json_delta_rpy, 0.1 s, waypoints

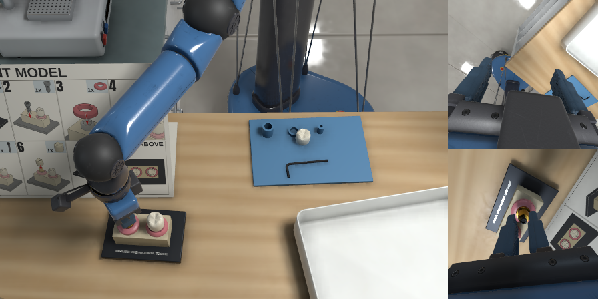R 312 -746 106, 0 0 -100, -100 1 0, 19. L 638 -2 267, 0 0 -100, 0 -100 0, 94. Base. Camera 758 -809 1039, -42 28 -86, 56 83 -1

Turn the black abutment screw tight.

{"right": {"position": {"x": -0.3, "y": 0.0, "z": 0.0}, "rotation": {"roll": -0.1, "pitch": -0.4, "yaw": 10.2}}, "left": {"position": {"x": 0.0, "y": -0.1, "z": -0.2}}, "base": {"forward": 0.0, "left": -0.3, "turn_left": 0.0}}
